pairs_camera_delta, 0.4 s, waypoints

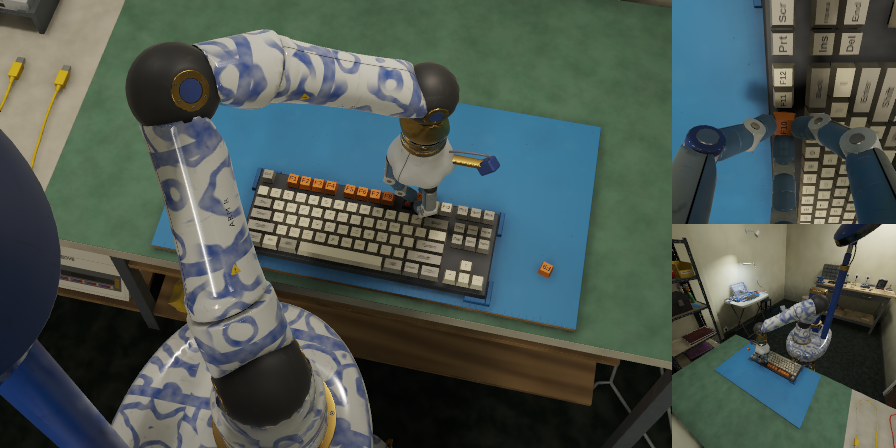R 116 -41 1380, 2 46 89, -69 65 -32, 9, tips 0 -16 147, 12 8 146, -6 3 146. Base. Camera 2132, -3 -46 -89

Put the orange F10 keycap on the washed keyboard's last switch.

position x=-2 y=+1 z=+3 rotation rx=-0.1 ry=-1.2 rz=-2.3 grip=-9 thumb thumb_x=+0 thumb_y=+4 thumb_z=-2 index index_x=-4 index_y=-4 index_z=-2 middle middle_x=+2 middle_y=-2 middle_z=-2 | base forward=+0 left=+0 turn_left=+0.0
